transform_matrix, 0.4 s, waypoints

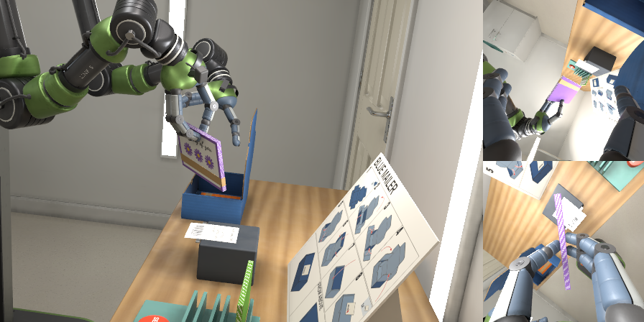R 559 -329 274, 28 6 -96, -71 -66 -25, 3, tips 0 -11 145, 12 9 146, -12 9 146. L 532 -85 231, -18 -81 -55, 93 4 -36, 126, tips 0 87 138, 12 -86 139, -12 -86 139. Base. Camera 722 -1307 503, -7 96 -27, 99 10 9
right matrix: 0.650 -0.708 0.276 0.559 -0.747 -0.662 0.062 -0.329 0.139 -0.247 -0.959 0.274; gripper: 0.003; thumb: 0.000 -0.011 0.145; index: 0.012 0.009 0.146; middle: -0.012 0.009 0.146
left matrix: -0.315 0.931 -0.183 0.532 0.582 0.037 -0.813 -0.085 -0.750 -0.362 -0.553 0.231; gripper: 0.126; thumb: 0.000 0.087 0.138; index: 0.012 -0.086 0.139; middle: -0.012 -0.086 0.139
base: 0.000 0.000 0.000

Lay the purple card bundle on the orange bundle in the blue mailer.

right matrix: 0.869 -0.359 0.342 0.511 -0.453 -0.854 0.255 -0.217 0.200 -0.377 -0.904 0.323; gripper: 0.000; thumb: 0.000 0.007 0.136; index: 0.012 -0.005 0.139; middle: -0.012 -0.005 0.140
left matrix: 0.056 0.969 -0.240 0.518 0.360 -0.244 -0.901 -0.109 -0.931 -0.036 -0.362 0.281; index: 0.012 -0.087 0.139
